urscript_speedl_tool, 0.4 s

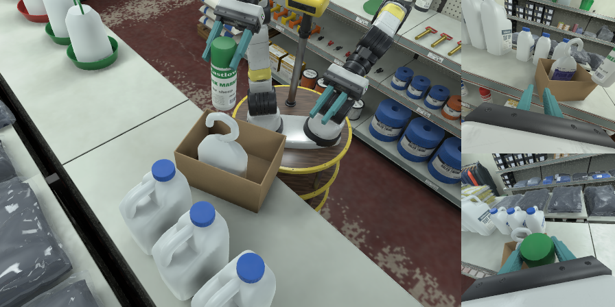R -17 490 697, -38 57 -73, -89 0 46, 63. L 246 635 657, -61 41 -68, -75 0 67, 26. Camera 2075, 1 77 64, 100 -1 0

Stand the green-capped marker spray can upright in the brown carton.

speedl(in_tool([0.066, -0.128, 0.111, 0.29, -0.01, -0.18]), a=5) # right
rq_move(132) # right
speedl(in_tool([0.000, 0.000, 0.000, 0.00, 0.00, 0.00]), a=5) # left
rq_move(196) # left
